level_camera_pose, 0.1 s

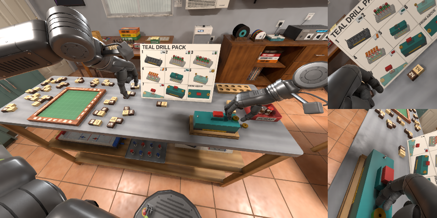R 286 362 282, 1 100 0, -93 1 37, 32, tips 15 23 125, 24 70 125, 7 71 125, -10 40 66, -21 39 60. L -135 247 346, 0 100 0, -31 0 -95, 39, tips 15 -9 124, 15 -83 125, 7 -43 74, -10 -40 66, -22 -39 60. Base. Head 18 40. Camera 419, -3 73 69, 100 4 0
R572590321501600500407501537032t500500500i500500500m500500500r500500500l500500500 L466562336500600500469500405039t500500500i500500500m500500500r500500500l500500500 B500500500 E500500

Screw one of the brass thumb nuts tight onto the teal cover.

R571590321501600500401501485033 L466562337500600500469500405039i500501500
